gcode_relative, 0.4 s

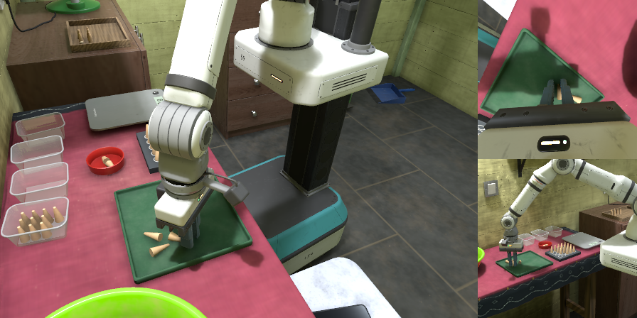R 555 366 26, -1 0 -100, 82 57 -1, 13. Base. Camera 715 721 506, -46 -64 -62, -83 56 4

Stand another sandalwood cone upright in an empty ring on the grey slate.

G91 G1 X4.7 Y-5.7 Z17.2 A-20.6 B-10.2 C5.3 S19.8
